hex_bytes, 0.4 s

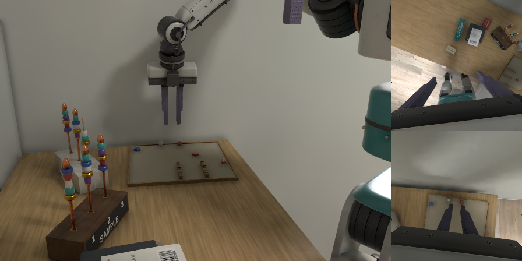R -67 321 1049, -3 98 21, 99 0 13, 24. L 162 13 422, 0 100 0, -66 0 75, 128. Base. Camera 416, 0 32 95, 100 0 0

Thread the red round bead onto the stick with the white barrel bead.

8718F1A3F80386E817CFC800800800800800800000800800800
